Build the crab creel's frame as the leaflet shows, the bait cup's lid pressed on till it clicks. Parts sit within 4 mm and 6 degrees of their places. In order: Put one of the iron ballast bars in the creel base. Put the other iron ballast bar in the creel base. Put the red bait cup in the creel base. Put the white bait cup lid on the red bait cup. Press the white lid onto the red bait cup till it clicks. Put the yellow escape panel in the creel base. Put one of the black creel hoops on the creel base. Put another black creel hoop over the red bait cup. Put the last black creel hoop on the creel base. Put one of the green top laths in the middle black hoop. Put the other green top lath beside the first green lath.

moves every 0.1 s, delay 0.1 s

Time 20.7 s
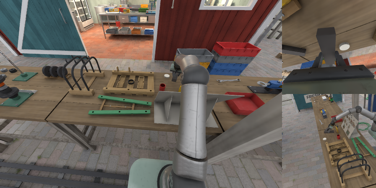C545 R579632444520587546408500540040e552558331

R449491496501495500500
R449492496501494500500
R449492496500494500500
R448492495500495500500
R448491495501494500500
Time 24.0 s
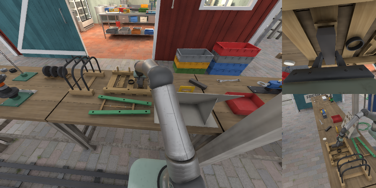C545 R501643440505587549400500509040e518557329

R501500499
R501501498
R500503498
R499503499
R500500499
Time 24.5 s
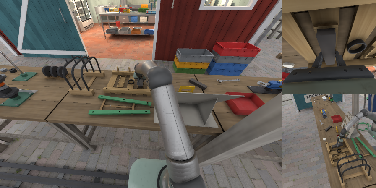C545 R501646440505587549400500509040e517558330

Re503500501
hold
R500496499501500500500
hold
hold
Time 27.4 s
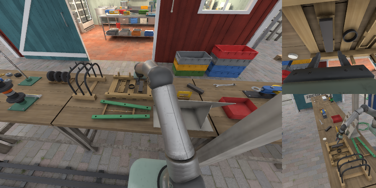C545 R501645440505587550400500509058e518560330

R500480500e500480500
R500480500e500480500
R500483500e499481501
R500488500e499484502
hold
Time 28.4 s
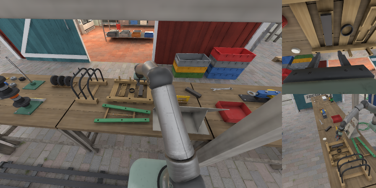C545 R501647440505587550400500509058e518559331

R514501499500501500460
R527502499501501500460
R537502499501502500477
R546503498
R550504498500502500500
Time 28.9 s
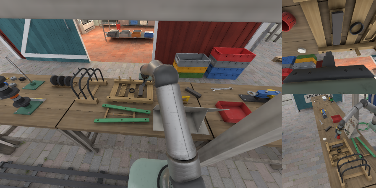C545 R514648439506586550401500512000e523557330

R552504498501503499500
R551503498501503499500
R551504497501503500500
R552505497
R552504498500502500500
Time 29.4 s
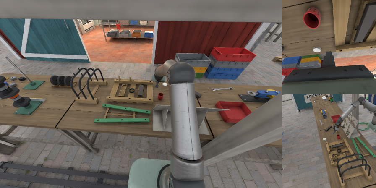C545 R543651438509585551401500517000e536554330

R552504498501503500500
R552504498501503499500
R552504498501503499500
R552504498
R552504498501502500500
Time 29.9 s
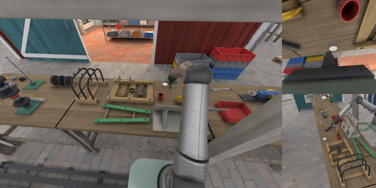C545 R572653436512585552402501522000e552556329

R551504498501503500500
R551505498501503500500
R552504498501502500500
R552504497501502500500
R552503498501503500500
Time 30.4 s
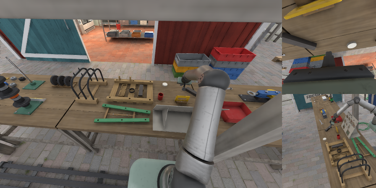C545 R601655435515584553403501526000e570561328

R551504498501503500500
R551504498501502499500
R552504498501502499500
R552504498501503500500
R551505497501503500500
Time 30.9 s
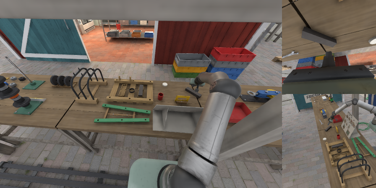C545 R630658433518583553405501531000e585570326

R549505498501502500500
R544508498501502500500
R531516499501502500500
R517523500501502499500
R507522500
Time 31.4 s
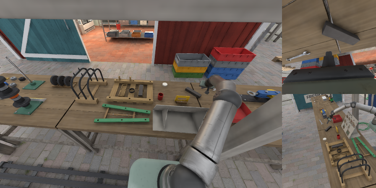C545 R652664432519582554406500534000e597586326

R502516500
R500508500
hold
hold
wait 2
R500504500
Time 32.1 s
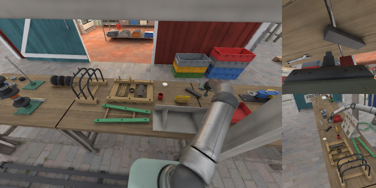C545 R653670432521582554406501535000e598590327

R500509499
R499516499
R499520499500500501500
R500518500
R501511500
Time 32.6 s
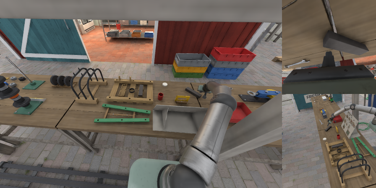C545 R653677431520582554406500535000e599594327

R500505500
hold
hold
hold
R496499497
R492499494
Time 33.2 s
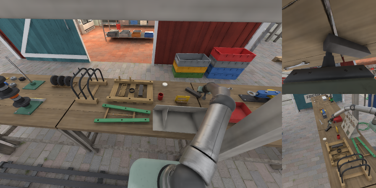C545 R653679432520582554406500535000e599596328

R488500491
R485501488500499500500
R483501487
R483502487
R484503489
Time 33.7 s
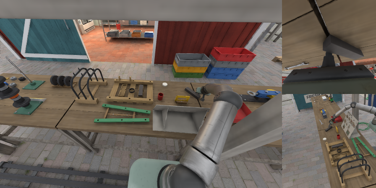C545 R647678427520581555406500535000e598586325

R487503492
R493499497
R498494501
R501483503
R502475501
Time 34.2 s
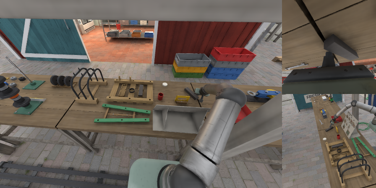C545 R642677424520582554406500535000e596580324

R501478500
R501486500
R500494500
hold
hold
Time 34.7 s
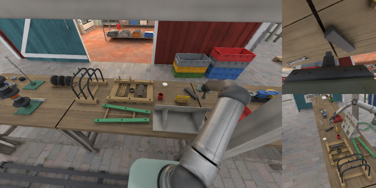C545 R643668424520582554406500535000e595576322

hold
hold
R500497500
R500491500e503492498
R500483500e503484498
R501479500e501480500
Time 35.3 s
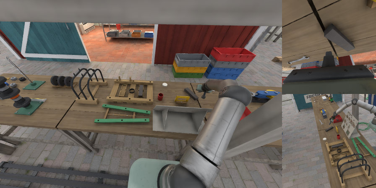C545 R643667424520582554406500535000e596577321

R500479500e500480500
R500483500e500482501
R500491500e500489501
Re500497501
R499501500
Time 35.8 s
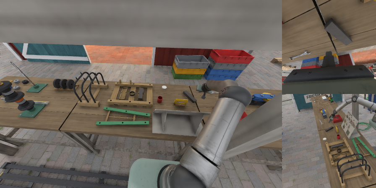C545 R643668424520582554406500535000e596576322

hold
hold
R499500501499498500540
R497500502499496500540
R493502503498492500540
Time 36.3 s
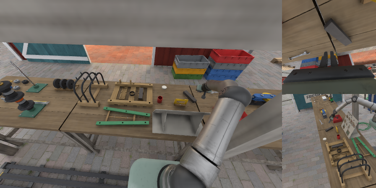C545 R642668424519582554405500532024e596576322

R490503504496488500527
R488503506496485500500
R486502507497483500500
R487503506497484500500
R489503505498485500500
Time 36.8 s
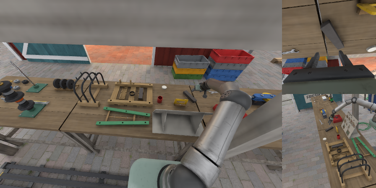C545 R636669427505585552400502507066e600582321

R490503504498487500500
R493503503499489500500
R494505503499491501500
R495507502499491501500
R496508501500489500500
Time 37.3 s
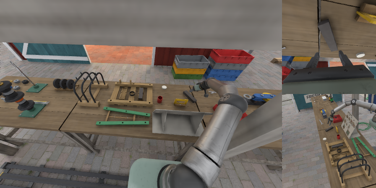C545 R632672429493587549401501485066e603589322

R497509500500488500500
R498511500501488501500
R498513500501488501500
R499513500
R499512500500498500500
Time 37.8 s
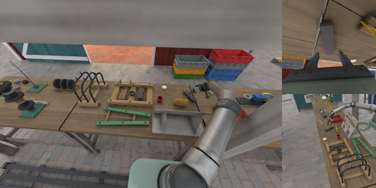C545 R630678429482586547407500464066e605599323

R499508500
hold
hold
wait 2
R500504500
R500510500
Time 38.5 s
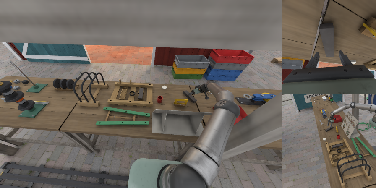C545 R630680429482587547407500463066e605602323

R500518501
R500522501
R500519500
R500512500
R500506500
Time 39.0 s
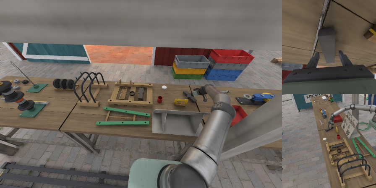C545 R630689430482587547407500463066e605608325

hold
hold
R501500499500500501460
R501500500500500501460
R500500500500500500460
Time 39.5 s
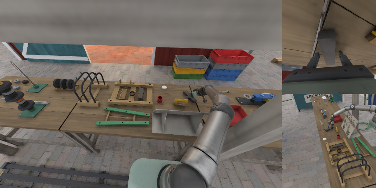C545 R630691430481586547407500463049e605609325

R500500500500500499460
hold
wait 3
R500493500
R499485500500501500500
R495470501500502500500
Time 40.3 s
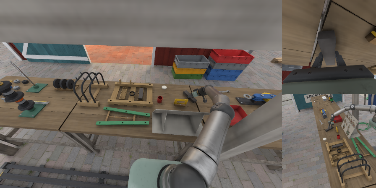C545 R630691429481587546407500463040e605609325

R488457502501503500500
R474457501501503500500
R461467501501503500500e494456492
R451480503502503501500
R448490503502503501500
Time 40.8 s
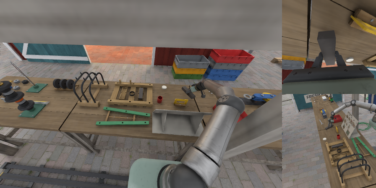C545 R619675430484587547405500468040e603590322

R448493502501503501500
R447492502500503500500
R448493502500503500500
R447494503501503500500
R448494502501504500500
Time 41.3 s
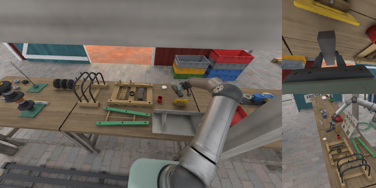C545 R590673432487587548403500474040e590576326

R448493502501503501500
R448493502501503501500
R448493502500504500500
R446493502501503500500
R447493503501503500500
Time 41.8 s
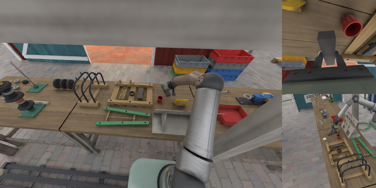C545 R561672434491587549402500482040e568567333

R449494502500503500500
R448492503501503500500
R447493502501504500500
R448493502501504500500
R447493502501503501500
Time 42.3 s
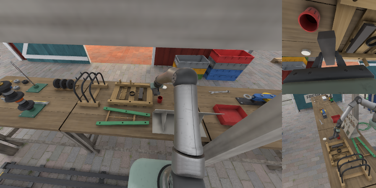C545 R531670437495587549401500489040e542564336

R448493502501503501500
R448494502501503500500
R447494502501503500500
R448493502501503500500
R449493502502504500500
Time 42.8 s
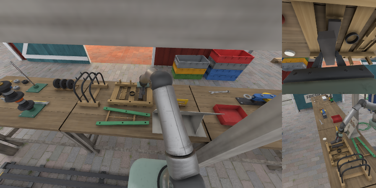C545 R502669438498587549400500496040e518567336

R448493502502504500500
R447493502501503500500
R448493503501503500500
R449494503501503500500
R451499502502503501500
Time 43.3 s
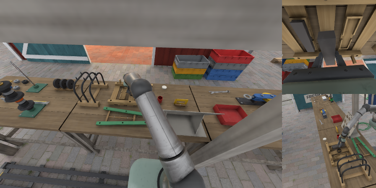C545 R473668440502587549400500503040e498577334

R458506502502503501500
R471518502501502500500
R484526502501502500500
R495523501
R498513500
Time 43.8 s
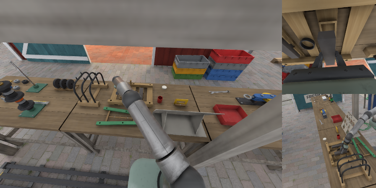C545 R454677442504587549400500509040e488597335

R500502500
hold
hold
hold
R500495499
